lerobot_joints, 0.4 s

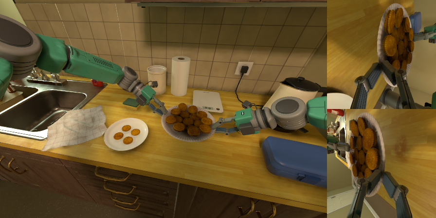R joints 111 41 48 107 -22 -17 22, 526 -114 109, 18 77 -61, -17 -59 -79, 4. L joints 109 21 37 73 11 -57 -21, 579 101 110, -19 -77 -61, -16 -59 80, 4. Torso joints 382. Base. Camera 130 15 489, 77 15 -62, 19 -98 0
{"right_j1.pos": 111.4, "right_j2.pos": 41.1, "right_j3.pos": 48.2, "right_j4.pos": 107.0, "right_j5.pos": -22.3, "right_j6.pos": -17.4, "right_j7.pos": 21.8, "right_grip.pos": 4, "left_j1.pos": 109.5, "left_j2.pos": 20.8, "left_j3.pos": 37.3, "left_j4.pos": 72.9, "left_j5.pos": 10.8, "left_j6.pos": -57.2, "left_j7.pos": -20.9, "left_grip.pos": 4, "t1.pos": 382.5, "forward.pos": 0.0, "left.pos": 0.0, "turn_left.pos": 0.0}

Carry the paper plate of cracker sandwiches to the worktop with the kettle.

{"right_j1.pos": 99.7, "right_j2.pos": 37.4, "right_j3.pos": 59.4, "right_j4.pos": 84.3, "right_j5.pos": -20.2, "right_j6.pos": -41.1, "right_j7.pos": 7.3, "right_grip.pos": 0, "left_j1.pos": 110.3, "left_j2.pos": 22.5, "left_j3.pos": 37.1, "left_j4.pos": 79.8, "left_j5.pos": 14.6, "left_j6.pos": -43.2, "left_j7.pos": -17.3, "left_grip.pos": 0, "t1.pos": 382.5, "forward.pos": 0.0, "left.pos": -0.1, "turn_left.pos": 0.0}
